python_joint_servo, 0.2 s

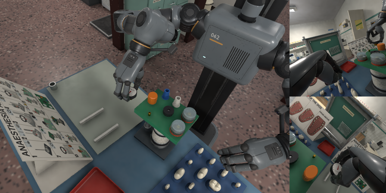R joints 56 64 -32 128 62 -96 61, 546 -160 255, -1 0 -100, 100 3 -1, 37, tips 17 19 124, 26 73 125, 6 72 125, -14 43 57. L joints 12 43 7 135 66 -68 23, 530 177 235, 23 -52 -82, -84 32 -44, 0, tips 15 -38 123, 24 -49 124, 6 -50 124, -13 -51 121. Torso joints 609. Base. Camera 849 101 723, -53 -35 -77, -62 78 7
right.servo_j([0.969, 1.124, -0.557, 2.231, 1.075, -1.681, 1.070])
right.gripper.move(0.037)
right.move_thumb(0.017, 0.019, 0.124)
right.move_index(0.026, 0.073, 0.125)
right.move_middle(0.006, 0.072, 0.125)
right.move_ring(-0.014, 0.043, 0.057)
left.servo_j([0.203, 0.745, 0.128, 2.364, 1.151, -1.187, 0.393])
left.gripper.move(0.000)
left.move_thumb(0.015, -0.038, 0.123)
left.move_index(0.024, -0.049, 0.124)
left.move_middle(0.006, -0.050, 0.124)
left.move_ring(-0.013, -0.051, 0.121)
torso.move(0.609)
base.move(0.000, 0.000, 0.000)

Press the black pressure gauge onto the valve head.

right.servo_j([1.151, 0.986, -0.701, 2.168, 1.028, -1.798, 1.251])
right.gripper.move(0.022)
right.move_thumb(0.018, 0.031, 0.122)
right.move_index(0.025, 0.065, 0.123)
right.move_middle(0.006, 0.066, 0.123)
right.move_ring(-0.013, 0.042, 0.057)
left.servo_j([0.197, 0.742, 0.128, 2.364, 1.151, -1.183, 0.389])
left.move_thumb(0.016, -0.041, 0.122)
left.move_index(0.024, -0.052, 0.124)
left.move_middle(0.006, -0.050, 0.123)
left.move_ring(-0.013, -0.052, 0.121)
torso.move(0.611)
